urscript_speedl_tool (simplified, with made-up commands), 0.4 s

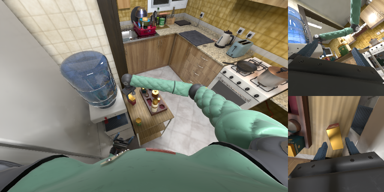R -124 721 518, 0 100 0, -69 0 -72, 58. L -148 815 187, 51 -73 45, 85 51 -12, 110. Base. Head -4 54. Camera 831, 0 81 58, 100 0 0

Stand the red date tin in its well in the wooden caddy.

right: speedl(in_tool([0.002, -0.001, 0.066, 0.00, 0.00, 0.00]), a=5)
right: rq_move(122)
left: speedl(in_tool([0.000, 0.000, 0.000, 0.00, 0.00, 0.00]), a=5)
left: rq_move(0)
set_base([0.000, 0.000, 0.000])
set_head([0.00, 0.00])
